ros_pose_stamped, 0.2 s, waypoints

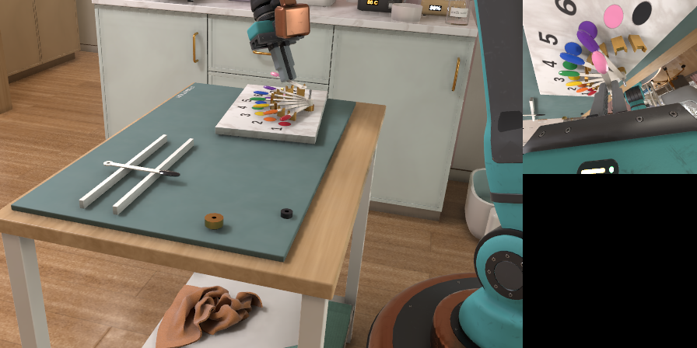R 567 -286 818, -43 33 -84, -67 -74 6, 9. Camera 254 881 1138, 27 -87 -42, -95 -31 4
pose: {position: {x: 0.5665, y: -0.2857, z: 0.8179}, orientation: {x: -0.892, y: 0.352, z: 0.274, w: 0.076}}
gripper: {position: 0.0090}

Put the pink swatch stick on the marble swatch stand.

pose: {position: {x: 0.5626, y: -0.3015, z: 0.8156}, orientation: {x: -0.892, y: 0.352, z: 0.274, w: 0.077}}
gripper: {position: 0.0069}
